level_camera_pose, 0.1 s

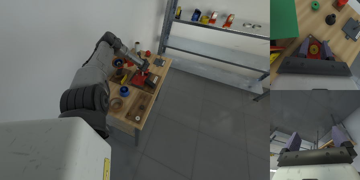R 447 365 -206, 6 99 10, -97 8 -23, 94. L 51 686 760, -8 67 74, 99 -1 11, 36. Base. Head 86 54. Camera 788, 0 81 58, 100 0 0
R612591198506599510403508477094 L513672440492567574599499511036 B500500500 E500500

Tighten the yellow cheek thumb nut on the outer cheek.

L512672440460567563584499554036
